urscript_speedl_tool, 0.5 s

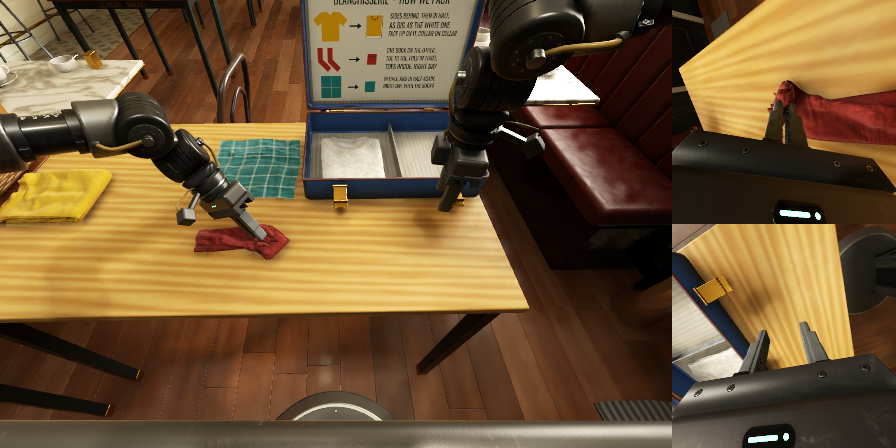R 199 383 366, 0 100 0, -16 -1 -99, 43. L -168 502 363, 53 81 -24, -73 58 37, 5. Base. Head 0 52. Camera 555, 0 79 61, 100 0 0

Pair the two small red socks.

speedl(in_tool([0.000, 0.000, 0.000, 0.00, 0.00, 0.00]), a=5) # right
rq_move(156) # right
speedl(in_tool([-0.001, 0.021, 0.022, 0.18, -0.01, -0.03]), a=5) # left
rq_move(244) # left
set_base([0.000, 0.000, 0.000])
set_head([0.00, 0.00])
